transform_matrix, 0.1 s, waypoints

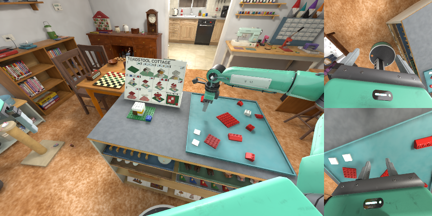R 579 -378 93, 0 0 -100, 82 -57 0, 46. L 416 379 265, -1 0 -100, 39 -92 0, 110. Base. Camera 135 -18 561, 71 -16 -68, -22 -98 0
right matrix: 0.569 0.822 0.000 0.579 0.822 -0.569 0.002 -0.378 0.002 -0.001 -1.000 0.093; gripper: 0.046
left matrix: 0.921 0.389 -0.006 0.416 0.389 -0.921 0.001 0.379 -0.005 -0.004 -1.000 0.265; gripper: 0.110
base: 0.000 0.000 0.000

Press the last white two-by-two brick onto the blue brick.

right matrix: 0.590 0.807 -0.001 0.570 0.807 -0.590 -0.004 -0.468 -0.004 0.002 -1.000 0.083
left matrix: 0.921 0.389 -0.006 0.416 0.389 -0.921 0.002 0.379 -0.005 -0.004 -1.000 0.264
